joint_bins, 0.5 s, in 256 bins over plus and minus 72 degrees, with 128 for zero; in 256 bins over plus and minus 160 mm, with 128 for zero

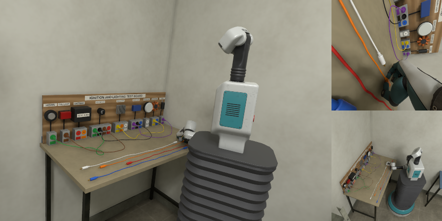R joints -19 20 117 -29 -77 23, 299 -437 0, -22 -55 -80, 93 -38 1, 3, tips 17 34 106, 18 59 107, 7 44 74, -10 41 66, -21 39 59. Torso joints 339. Base. Camera -25 1009 555, 32 -92 -22, -93 -35 12

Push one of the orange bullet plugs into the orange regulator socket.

132 120 129 123 126 121 0 128 135 125 129 122 125 128 128 124 128 128 124 129 129 125 128 128 128 128
